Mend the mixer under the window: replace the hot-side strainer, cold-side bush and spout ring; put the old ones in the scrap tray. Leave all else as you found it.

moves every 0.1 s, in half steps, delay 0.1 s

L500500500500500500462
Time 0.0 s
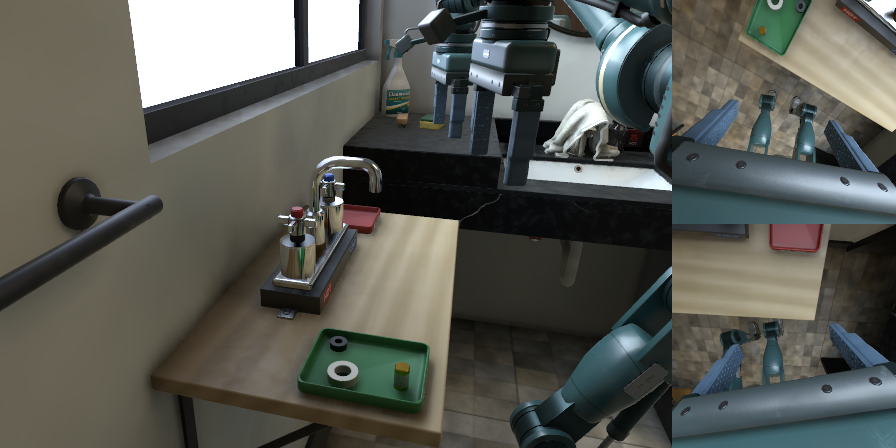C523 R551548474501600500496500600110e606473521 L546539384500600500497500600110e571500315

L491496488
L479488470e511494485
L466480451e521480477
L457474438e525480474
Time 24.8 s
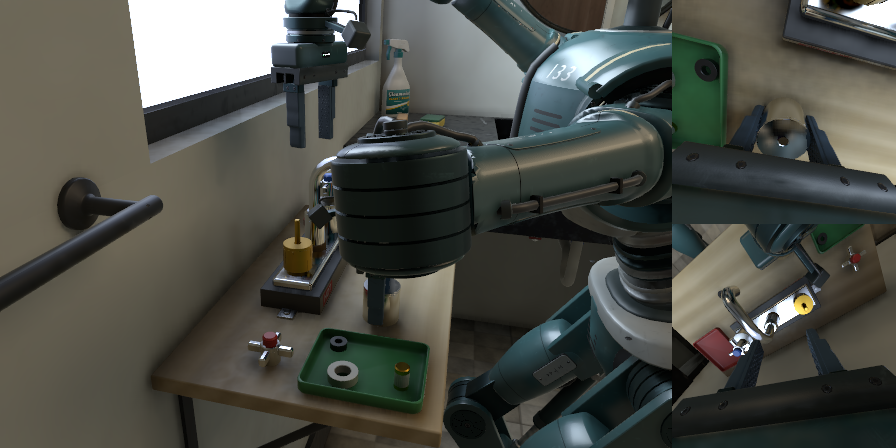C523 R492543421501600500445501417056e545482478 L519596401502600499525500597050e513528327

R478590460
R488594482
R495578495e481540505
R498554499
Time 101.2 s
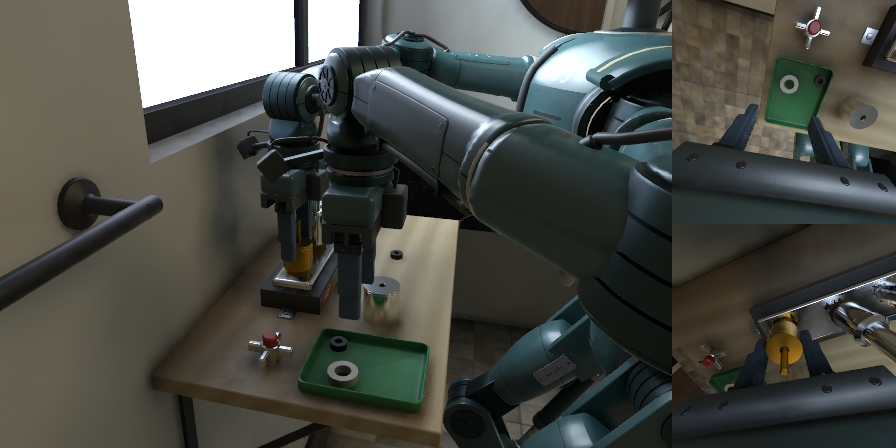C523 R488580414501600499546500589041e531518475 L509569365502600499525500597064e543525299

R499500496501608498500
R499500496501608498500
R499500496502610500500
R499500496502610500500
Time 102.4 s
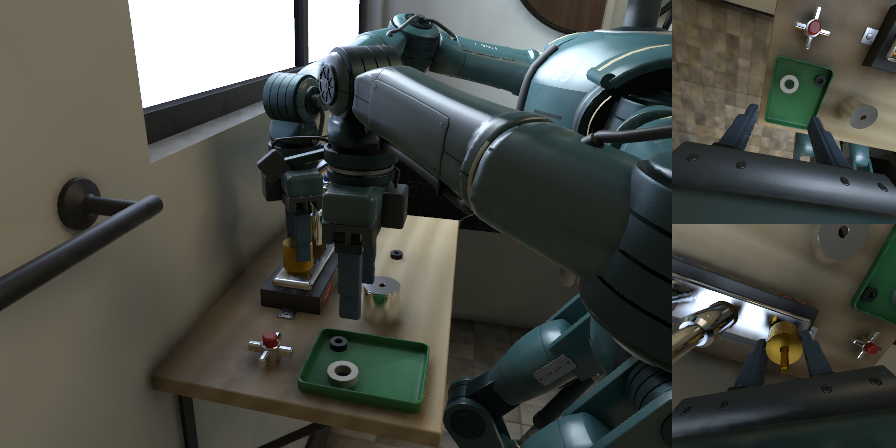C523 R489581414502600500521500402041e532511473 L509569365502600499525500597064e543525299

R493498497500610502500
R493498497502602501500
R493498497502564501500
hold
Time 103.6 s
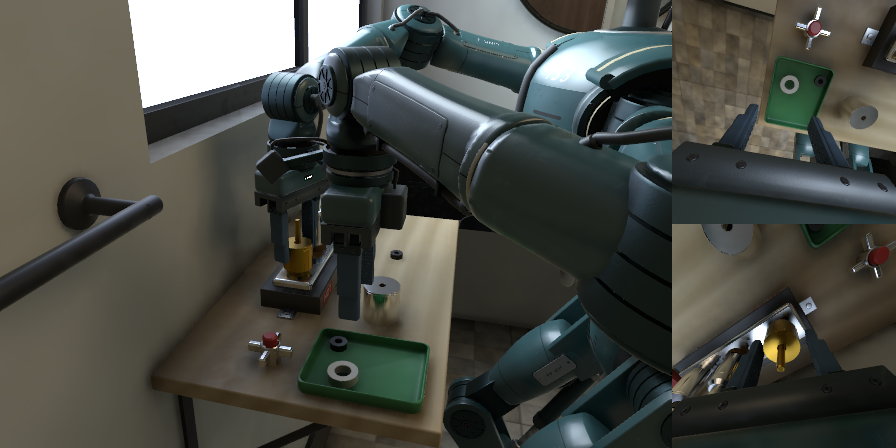C523 R488580413501600499444500417053e533508472 L509569365502600499525500597064e543525299

R500500500500454500500
R500500500500412500500
R500500500500394500500
R500500500498392500500
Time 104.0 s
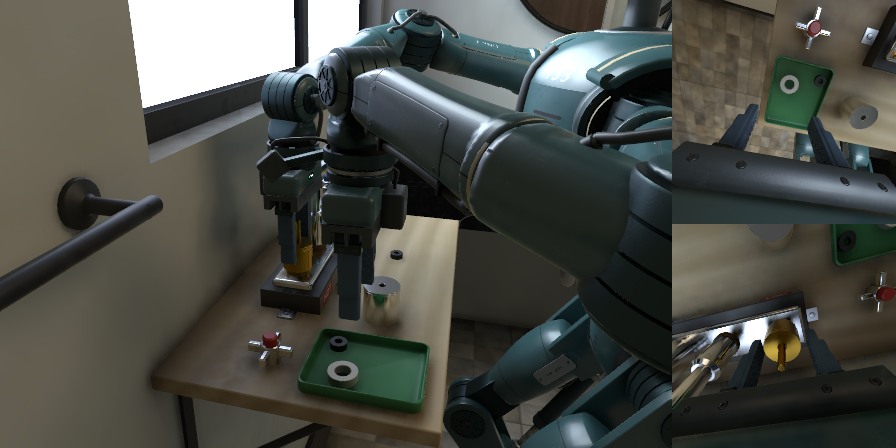C523 R488580413501600500484500401053e532510472 L509569365502600499525500597064e543525299

R500500500498390500500
R500500502499390502500
R500500500499392502500e499504502
R500500500500392500500
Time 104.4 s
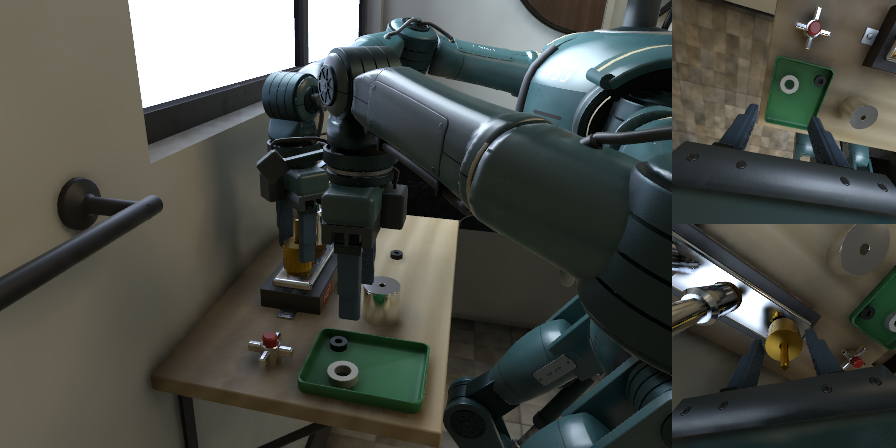C523 R488580414501600499561499421053e532513474 L509569365502600499525500597064e543525299

R500500500500390500500
R500500500498390500500
R500500500498390500500
R500500500499390502500
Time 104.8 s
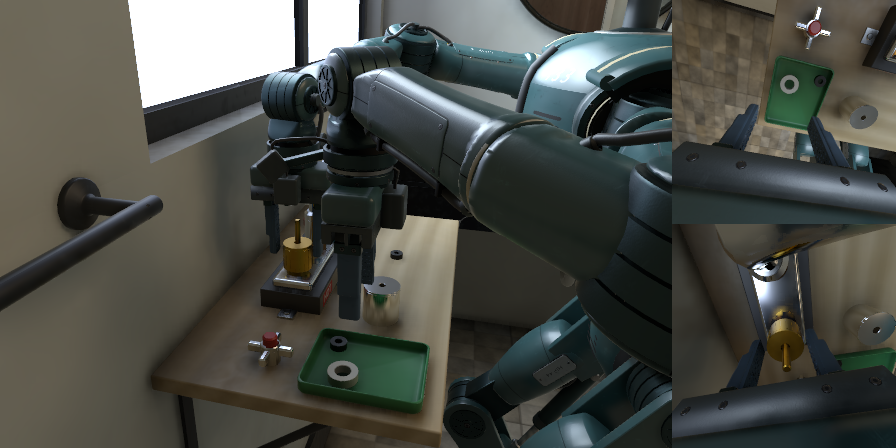C523 R488580414501600500600499491053e531515474 L509569365502600499525500597064e543525299

R500502500500392502500
R500500500500392500500
R500500500500390500500
R500500500498390500500
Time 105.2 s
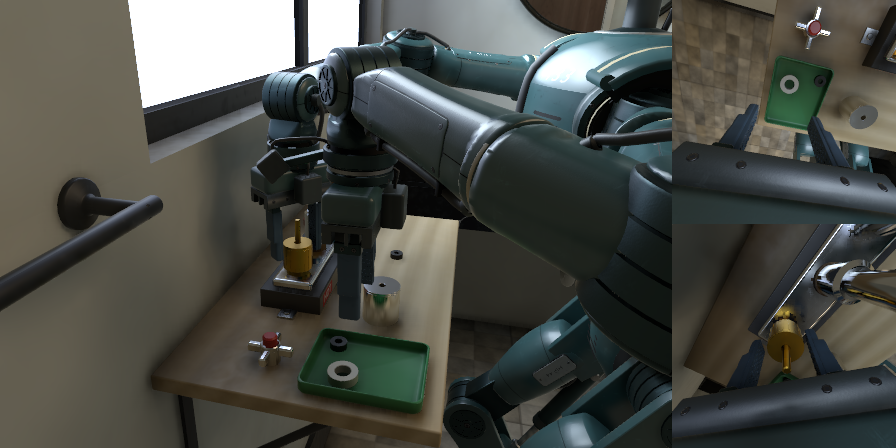C523 R488580413501600500575499567053e531517475 L509569365502600499525500597064e543525299

R500500500498390500500
R500500500500390500500
R500500500500392500500
R500500500498398500500
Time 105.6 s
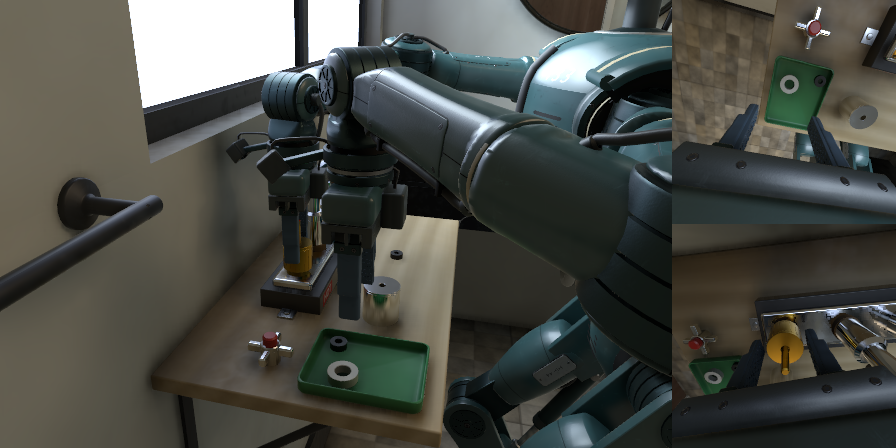C523 R488580413501600500512500599053e530519475 L509569365502600499525500597064e543525299

R500500500498436500500
R500500500
hold
R500500500500500500480
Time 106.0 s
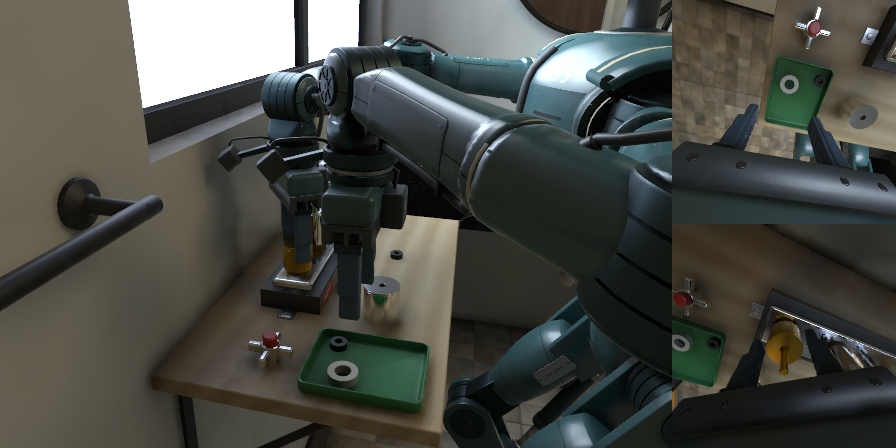C523 R488580413501600499464501593053e530520475 L509569365502600499525500597064e543525299

hold
hold
hold
R500500500500508500500
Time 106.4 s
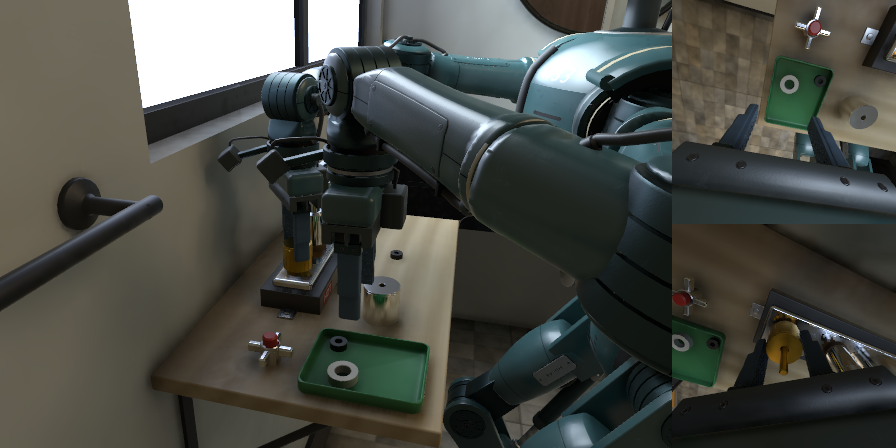C523 R488580413501600499464501593041e530520475 L509569365502600499525500597064e543525299

R500500500502546500500
R500500500502586500490e501488496
R500500500502606500500
R500500500502610500500
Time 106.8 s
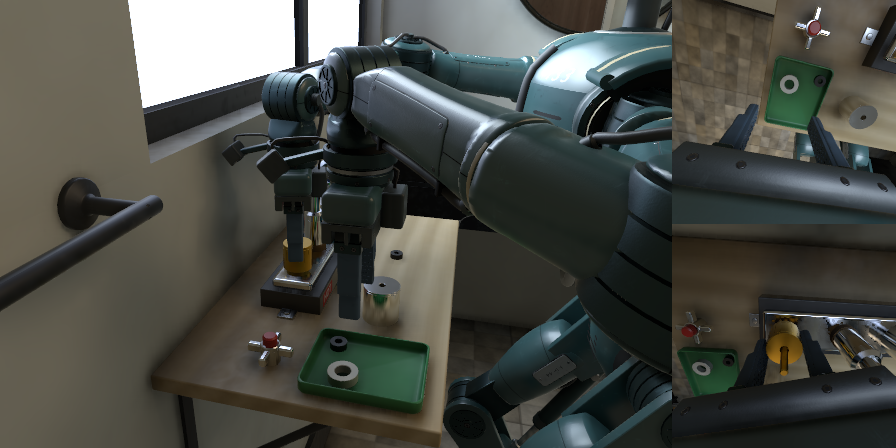C523 R488580414501600499496501600041e530519475 L509569365502600499525500597064e543525299

R500500498501610498500
R500500498501610498500
R499500496501610498500
R499500496503610497500
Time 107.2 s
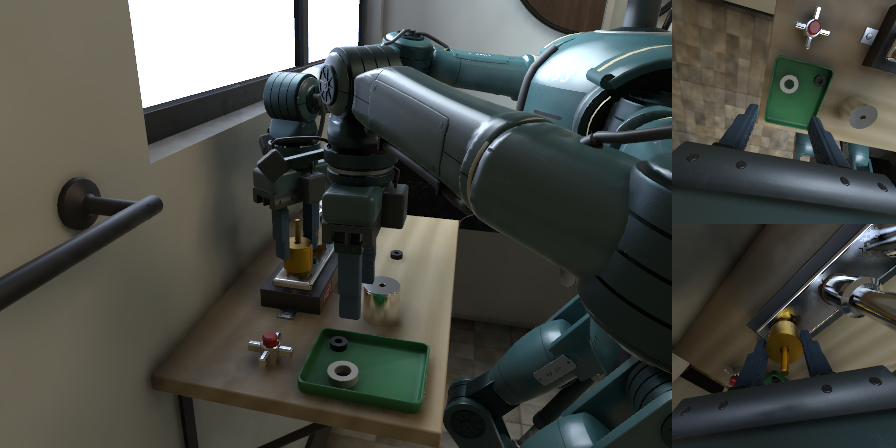C523 R488580414500600499578500563041e531518476 L509569365502600499525500597064e543525299

R499500496503610497500
R499498494501610498500
R497498495501610498500e503486485
R497498495501612498500
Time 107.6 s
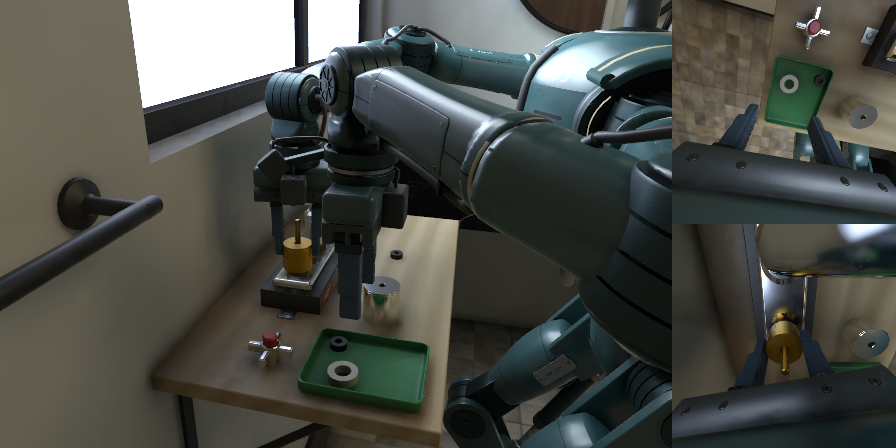C523 R489580414500600500599500486041e531516475 L509569365502600499525500597064e543525299

R497498495500612498500
R495498495498612499500
R495498497500616498500
R500498500500608498500
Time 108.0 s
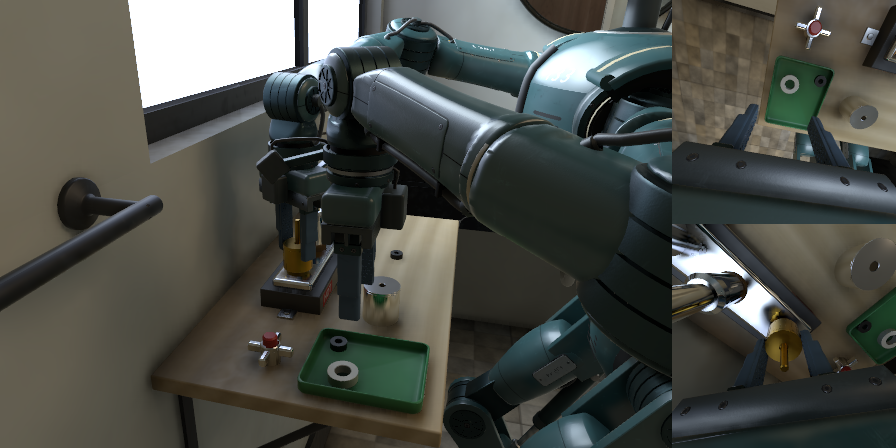C523 R488580413501600500558499419041e532513474 L509569365502600499525500597064e543525299

R502500500500570498500
hold
hold
hold
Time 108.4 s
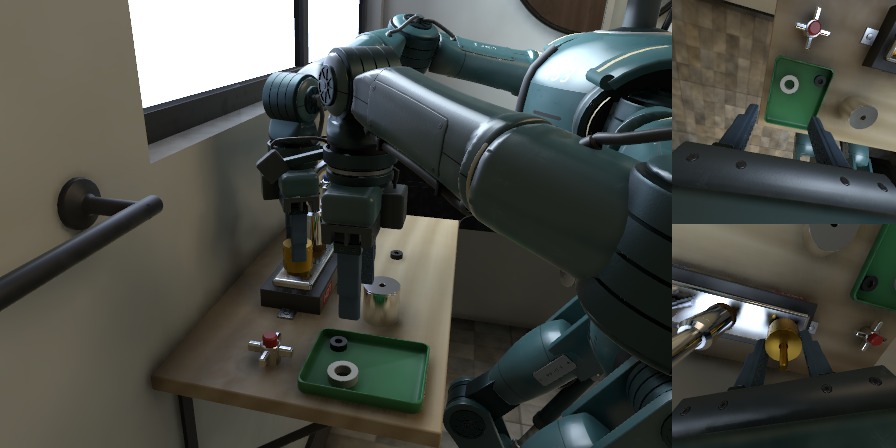C523 R488580414500600500523500403041e532511473 L509569365502600499525500597064e543525299

R500500498498504499513
hold
R500500500
hold
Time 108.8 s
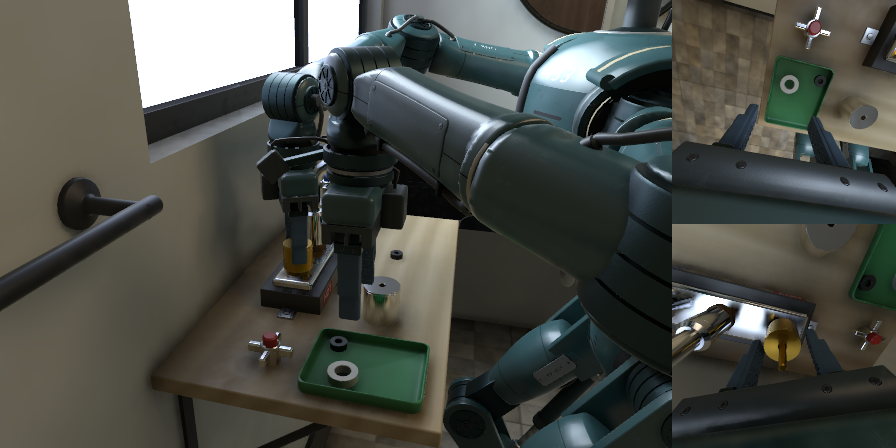C523 R488580413501600499521499402054e532512473 L509569365502600499525500597064e543525299

R500486500
R500464500
R500436502
R500412502
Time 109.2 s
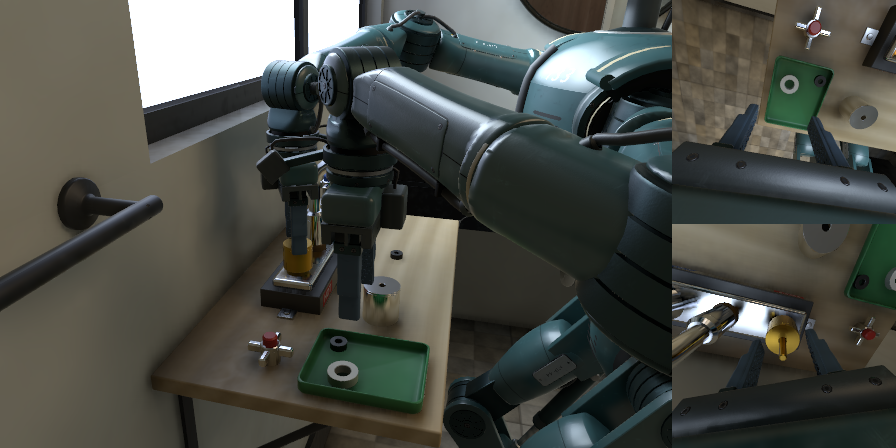C523 R488575413501600499521499402054e532510473 L509569365502600499525500597064e543525299

R506400507 L503502512
R510398518 L509508531
R517404537502500500482e521442530 L515516556
R528418557 L520522577
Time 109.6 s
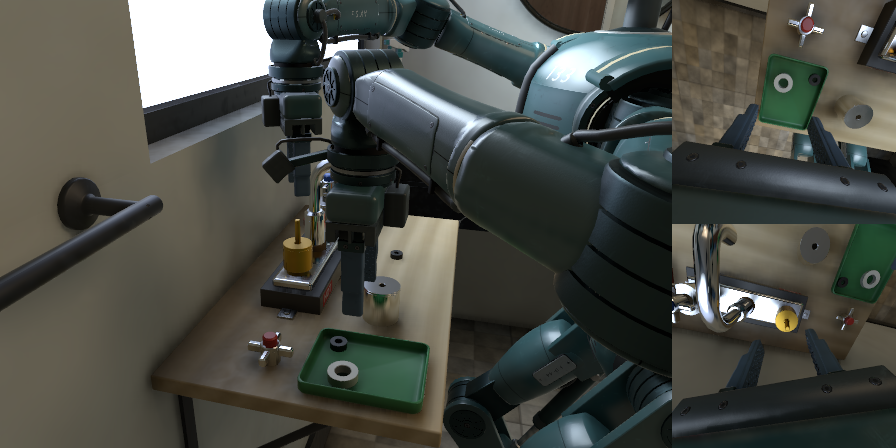C523 R490553416501600499521499402054e535500475 L510571369502600499525500597064e541525301

R536444576 L523524591e426486552
R542470591 L527524596
R543492597 L526524594
R546508598 L524526587
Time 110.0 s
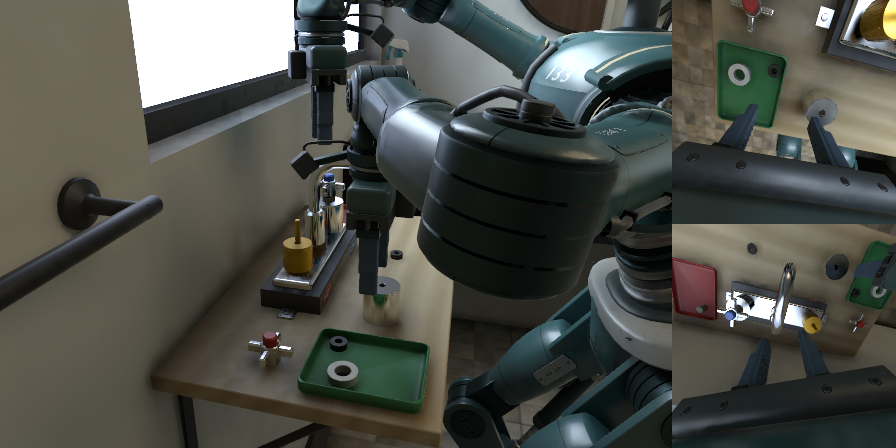C523 R497543431501600500521500402036e541490491 L515575386502600499525501597064e525522312

R546516598 L517526566
R546520598 L511530538
R544528590 L504526518
R537540578e542516574 L501512506
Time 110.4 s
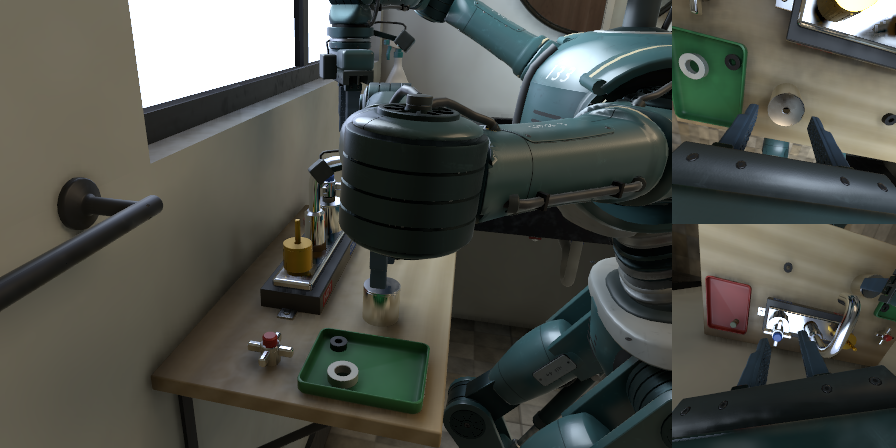C523 R508546454501600500521499402036e549490514 L519582401502600499525501597064e514524326

R525548556e528518551 Le502494500
R513548528e510518526
R504536509
hold
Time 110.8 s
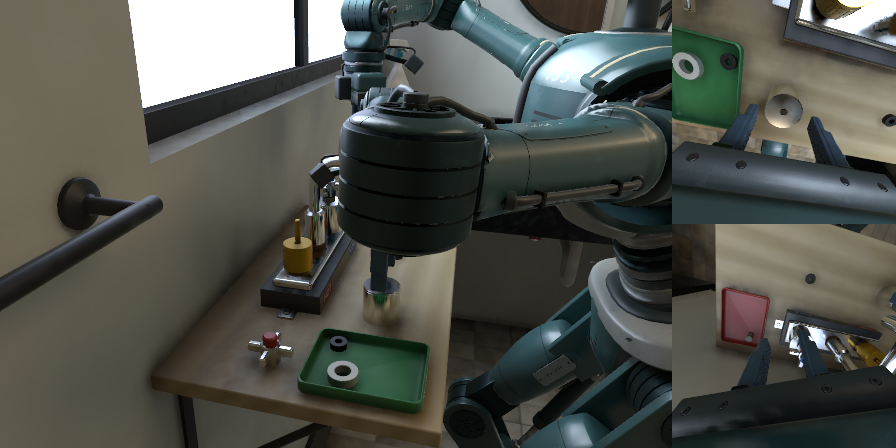C523 R513556464501600500521499402036e556494525 L520583401502600499525500597064e513524326

hold
hold
R500500500500458500500 L498520500
R500500500498414500500 L498540500
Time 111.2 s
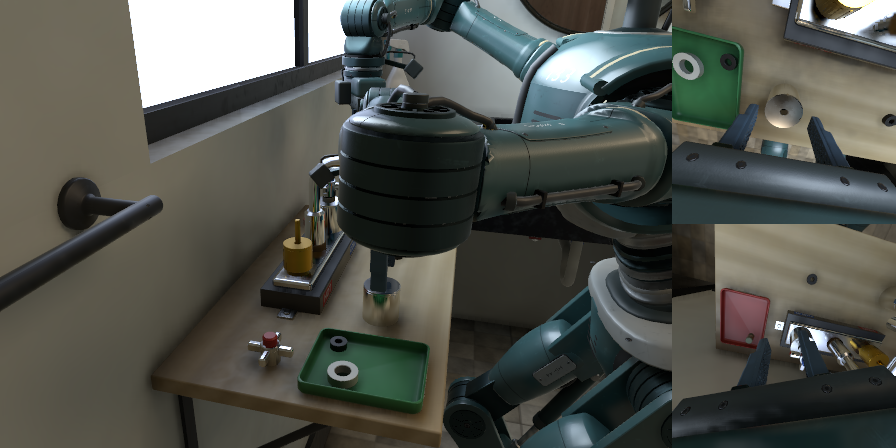C523 R513557464501600500524500403036e555495526 L519583401502600499525500597064e513524326

R500500500498398500500 L500550500
R498500500500398502500e495516503 L500550500
R500500500500398502500 L500542500
R500500500500398500500 L500528500500500502479
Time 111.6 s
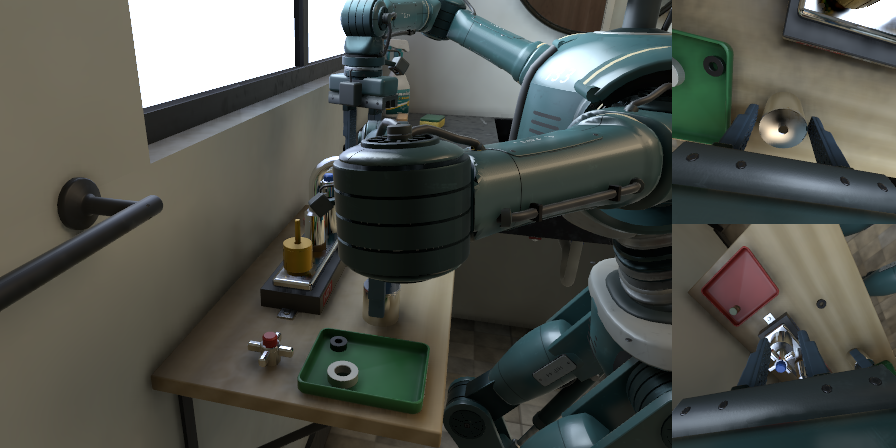C523 R513557464501600500584499446036e554499527 L519594401502600499525500597064e513529327

R500500500500398500500 L500514500
R500502500498398500500e495516503 L500506500500500500500
R500500500498398500500
R500500500500398500500
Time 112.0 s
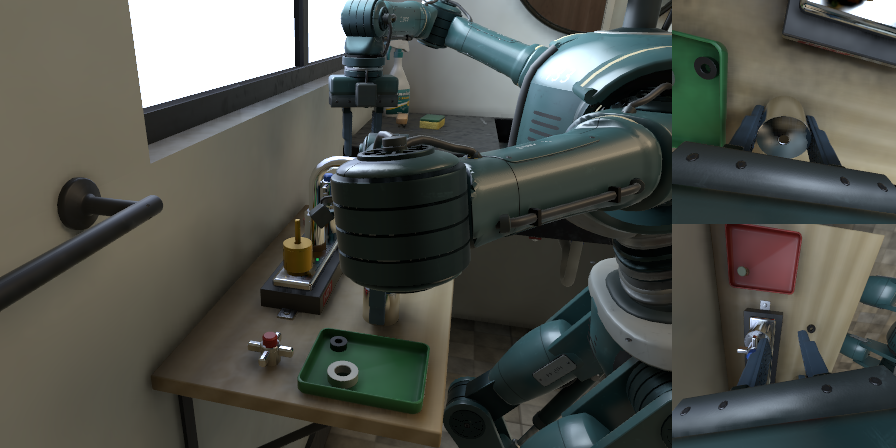C523 R513557464501600500598499519036e553503528 L519596401501600499525500597051e513531327

R500500500500398500500
R500500500500398500500e496514501 L500500498500500500490
R500500500500398500500
R500500500500406500500
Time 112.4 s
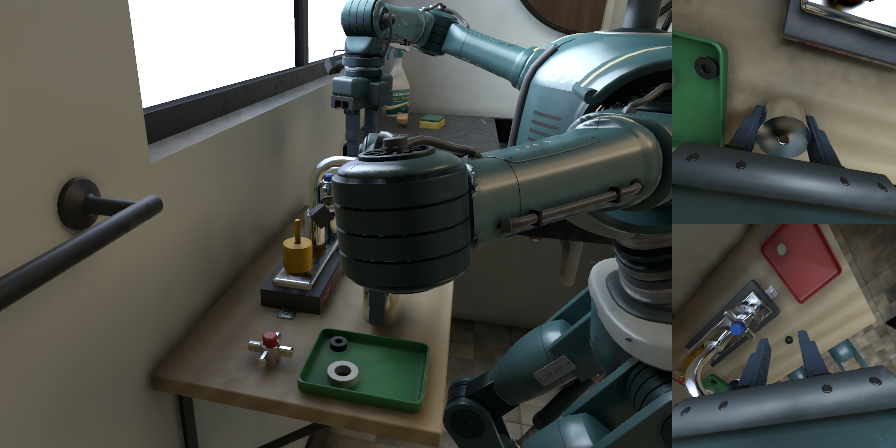C523 R513557464501600500565500576036e552507528 L519596401501600500525500597050e513531327

R498500500500440500500
hold
hold
hold
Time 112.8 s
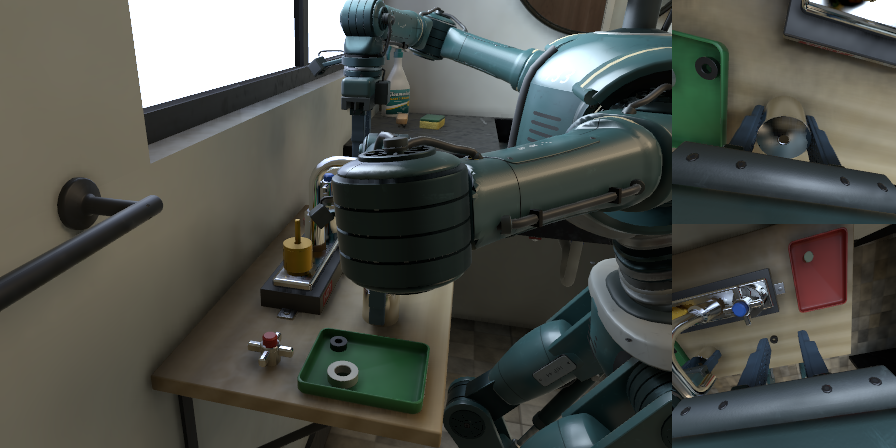C523 R513557464501600500525500597036e551509528 L519596401501600500525500597050e513531327

hold
hold
R507498494 L500478502
R515502486 L499452502
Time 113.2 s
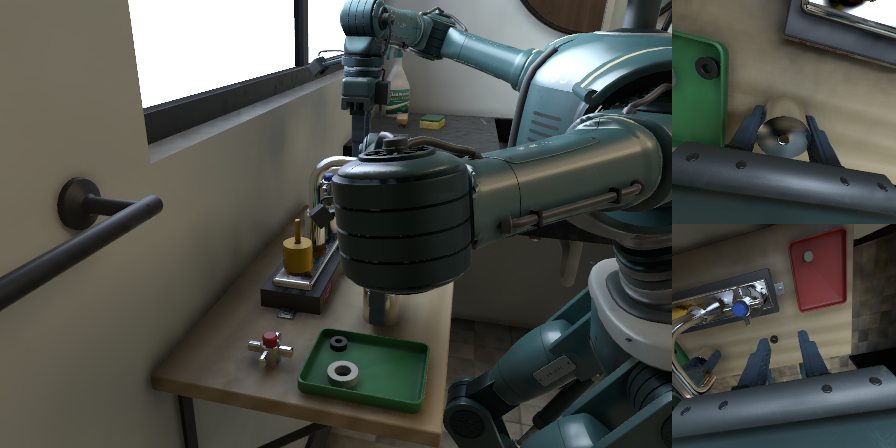C523 R513557464501600500525500597036e551509528 L519596401501600499525500597050e513531327

R525528476 L491426504
R535560467e490516494 L479410509e497452503
R542582461e486522491 L460406515
R546588458 L447412521
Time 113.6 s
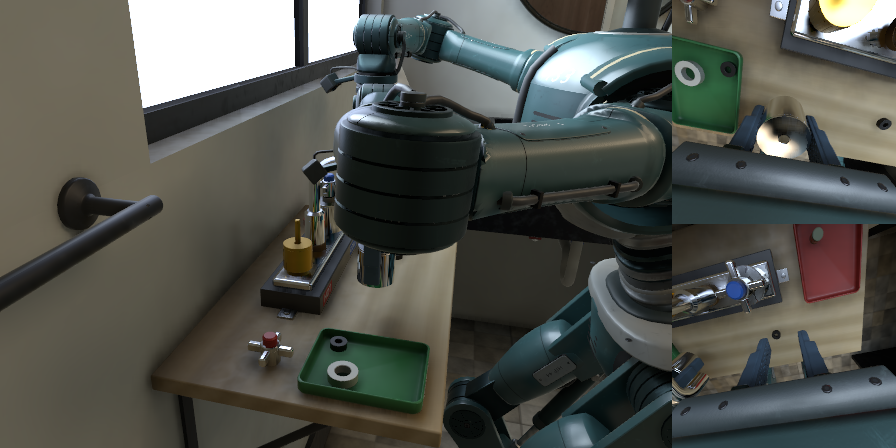C523 R519565458501600500525499597036e549511527 L516579402501600500525500597050e513524327

R543586457 L440418524
R540582460 L437422527
R529566475 L433424528500500500500
R514548489 L433432528
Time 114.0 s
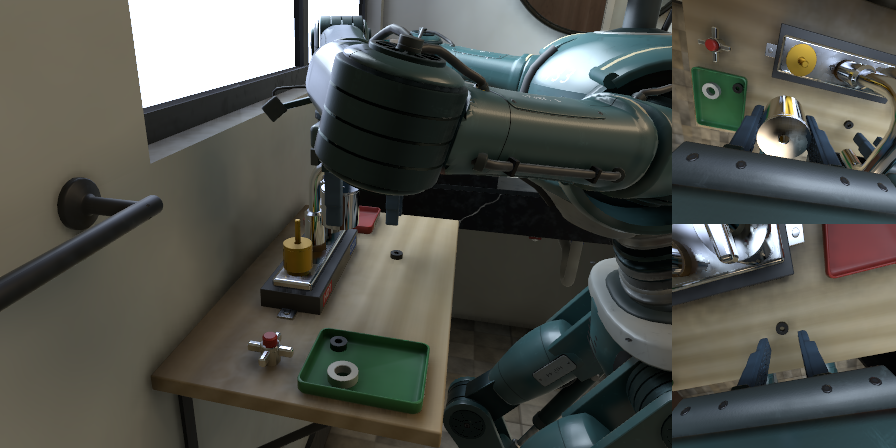C523 R529584450501600500525499597036e544518523 L502561408502600499525500597050e511515333

R505526495 L438470525
L447516521
L466558512e491520512
L485580506e494528501
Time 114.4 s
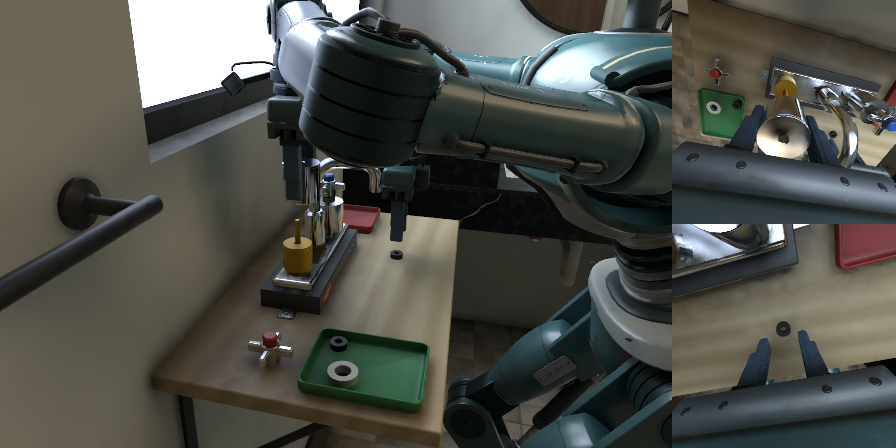C523 R530588448501600500525500597036e543522521 L490558413502600499525500597050e508513341

L498572500
L502550500
L502524500
L500508500
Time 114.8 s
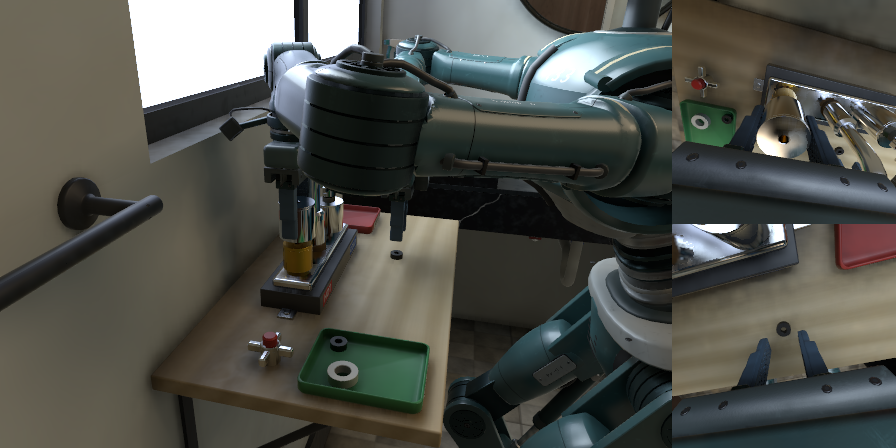C523 R530588448501600500525500597036e543522522 L489572414501600499525500597050e507519341

hold
hold
L500506500
L500512500
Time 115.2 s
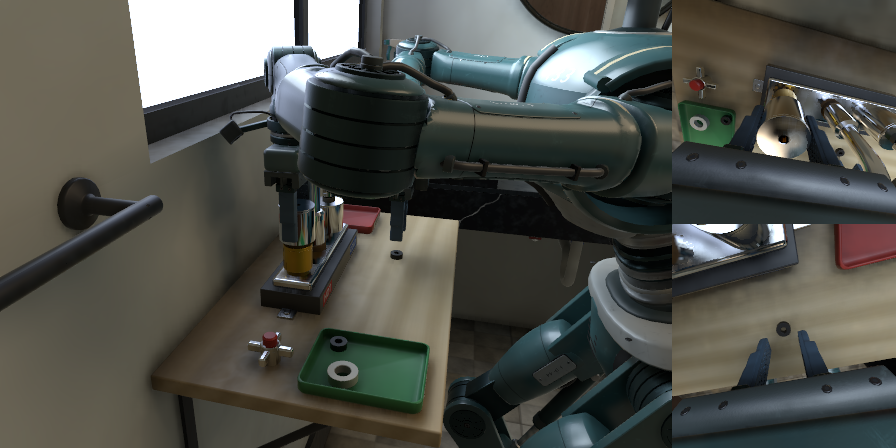C523 R530588449501600500525500597036e543522522 L489572414501600499525500597050e507519341

L500514500
L500512500
L500512500
L500512500
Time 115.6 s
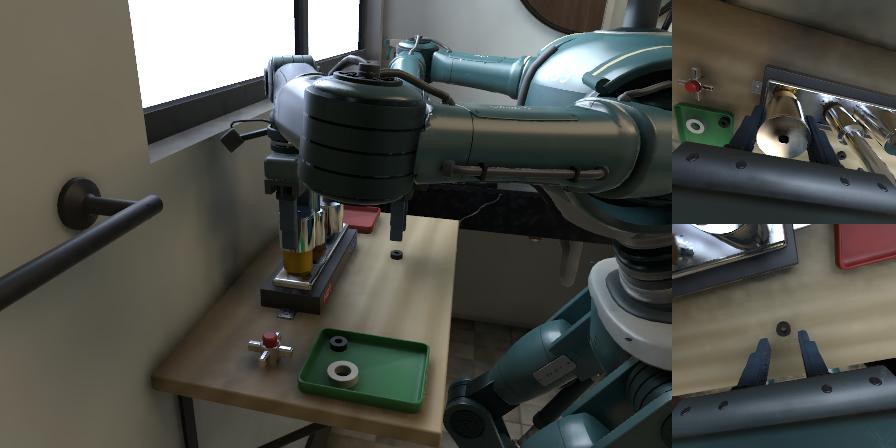C523 R530588449501600500525500597036e543522522 L489575414501600499525500597050e506521341

hold
L500502500
hold
hold
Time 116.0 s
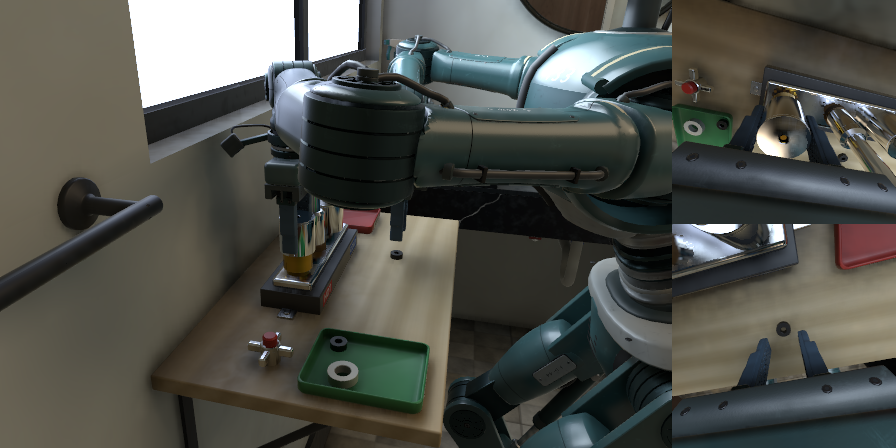C523 R530588449501600500525500597036e543522522 L489577414501600499525500597050e506521341

hold
L501498498
L501506498
L500514500
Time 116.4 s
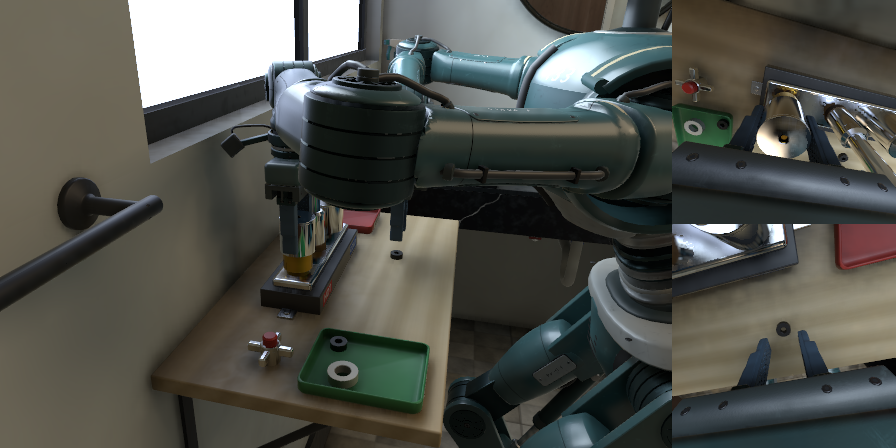C523 R530588449501600500525500597036e543522522 L489577413501600499525500597050e506521341

L500512500
L500504500
hold
hold
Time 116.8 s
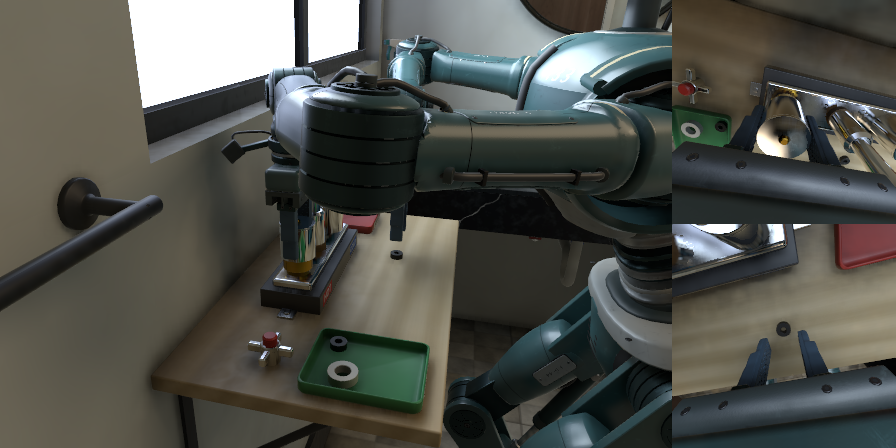C523 R530588449501600500525500597036e543522522 L489579413501600499525500597050e506522341

L500516500
L500534500
L500536500
L500528500
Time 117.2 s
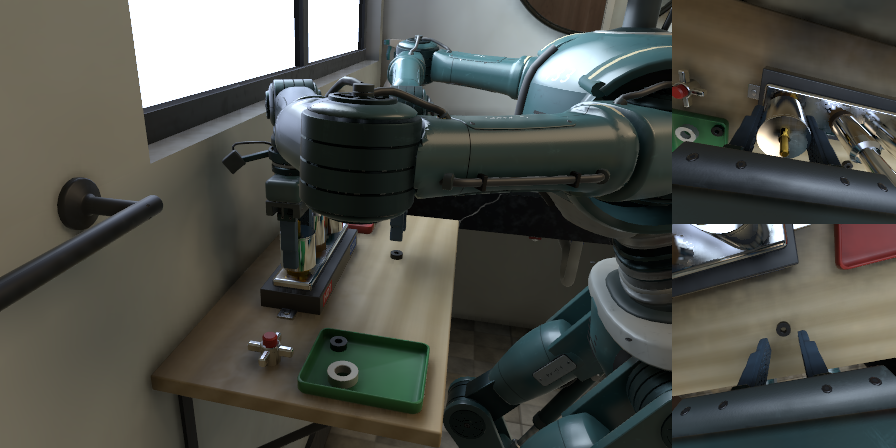C523 R530588449501600500525500597036e543522522 L489583413501600499525500597050e506524341

L500516500
hold
hold
R498516500 L500504500
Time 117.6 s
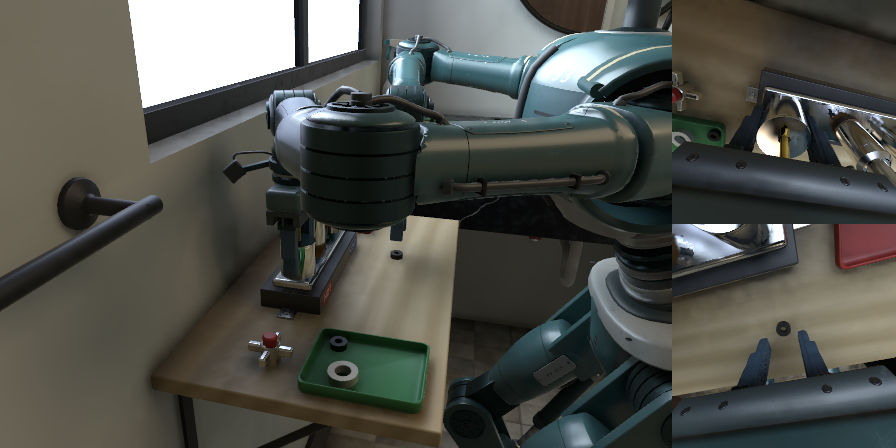C523 R530588449501600500525500597036e543522522 L489585413501600499525500597050e506526341

R498530500 L500502500500500500514
R498538500
R500538500 L500496500
R500532500 L500476500
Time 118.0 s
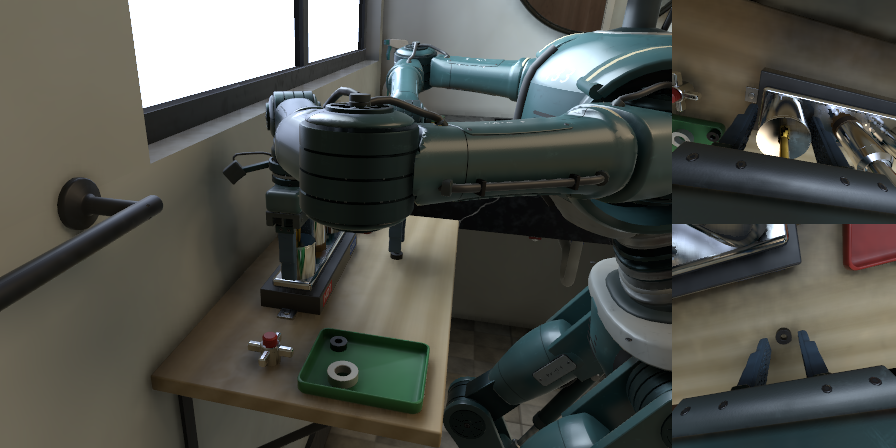C523 R529594449501600500525500597036e543525521 L489586413501600499525500597064e506526341

R500522500500500500477 L500450500
R500512500 L500424500
L501406496e504456501
L498402482e510450491
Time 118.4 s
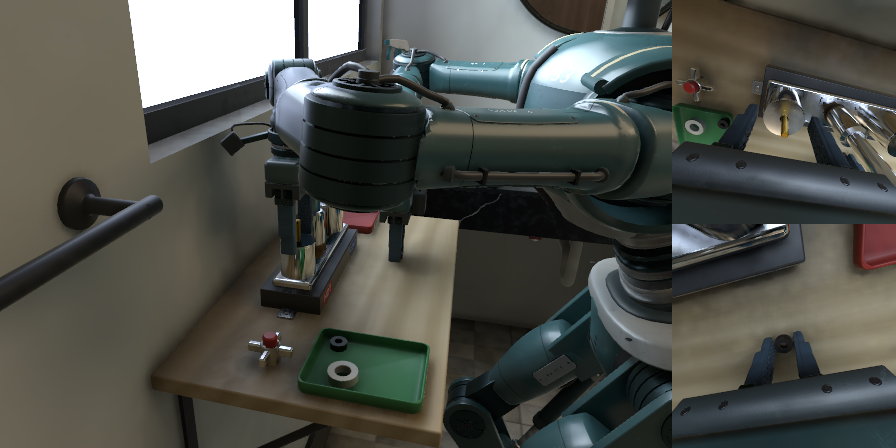C523 R529599448501600500525500597022e542528521 L489573413501600500525500597064e507522340

L495412462500500500508
L490448432
L487490411
L485524403
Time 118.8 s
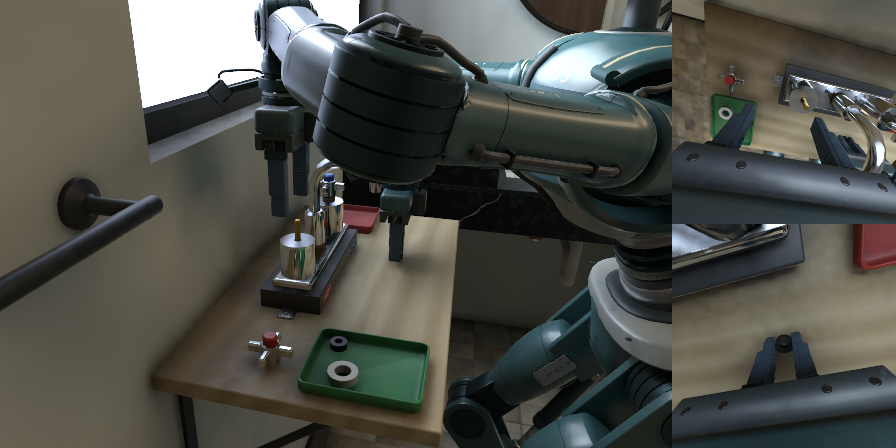C523 R529599449501600500525500597021e542528521 L488558405501600499525500597072e510514334

L484544405
L486560415
L489574427
L491584445
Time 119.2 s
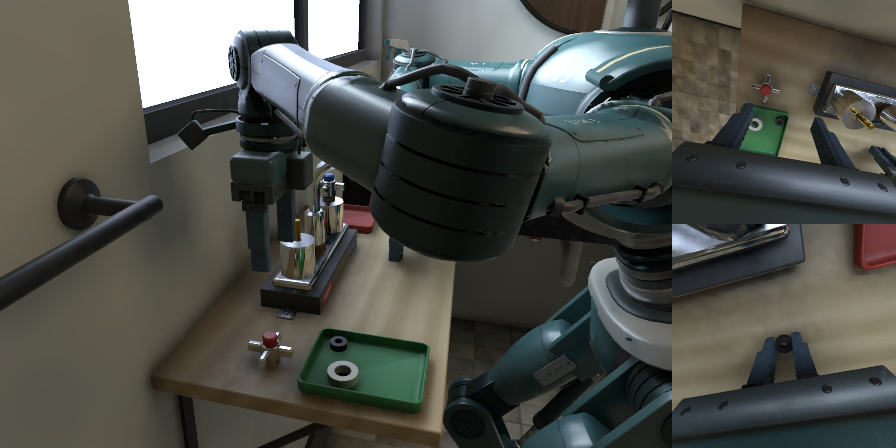C523 R529599449501600500525500597021e542528521 L484569383501600500525500597072e519520319

L494584464e516522482
L496568482
L499548494
L500526500
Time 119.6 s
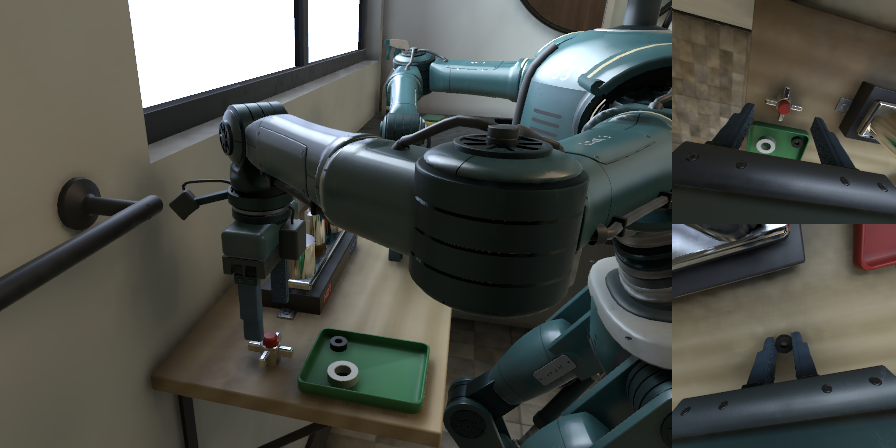C523 R529599449501600500525500597021e542527521 L483585376501600500525500597072e523526314

hold
hold
hold
L500500500
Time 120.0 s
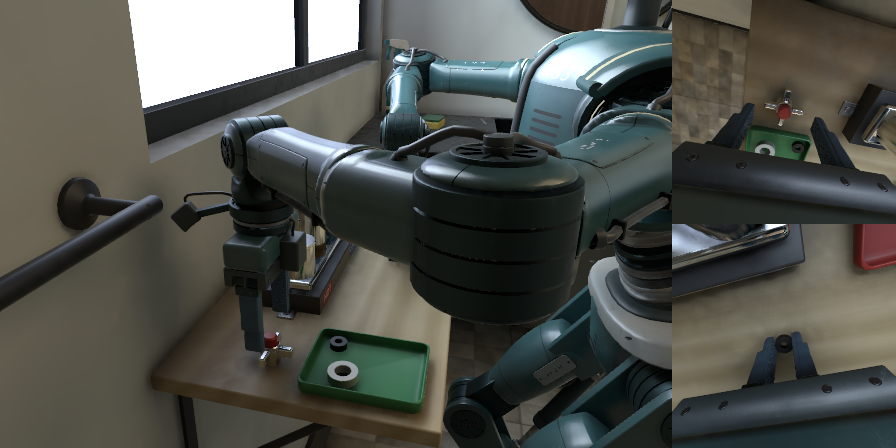C523 R529599449501600500525500597021e542528521 L483587376501600500525500597072e523527314

R500496500
R500478500
R500454500
R502430500
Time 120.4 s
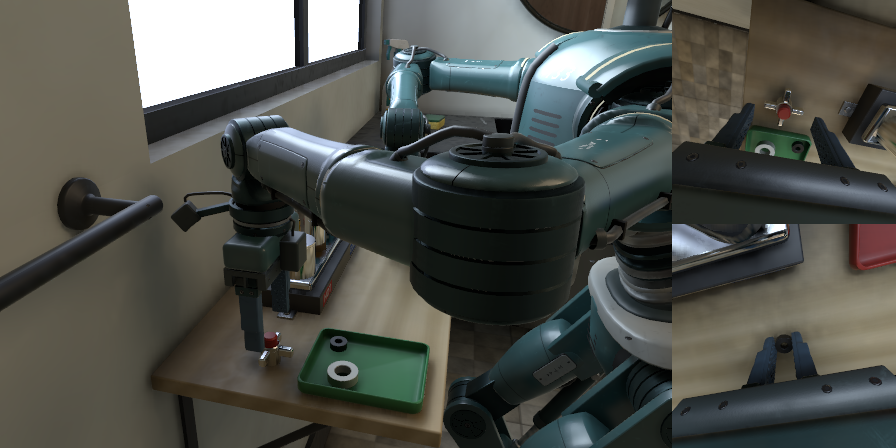C523 R529595449501600500525500597021e542526521 L483587376501600500525500597072e524527314

R502412500
R500400500
R500398500
R497398497e512442499
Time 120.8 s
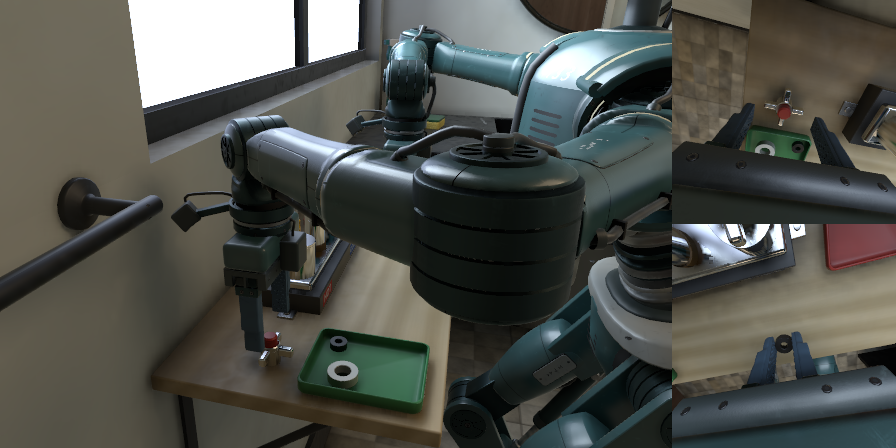C523 R529576449501600500525500597021e544517522 L483587376501600500525500597072e524527314

R492400492
R481404482
R469410472
R453426458
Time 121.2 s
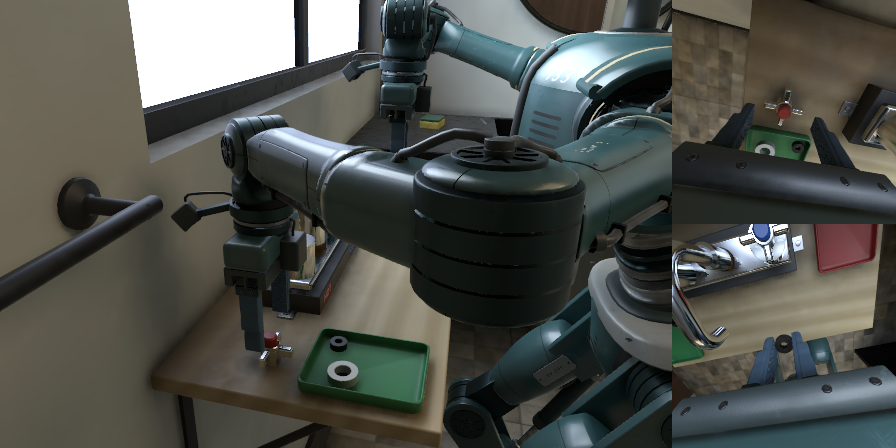C523 R526554446501600500525500597021e545506519 L483587376501600500525500597072e524527314

R440444446
R430464438
R425480435
R423492434499500502500
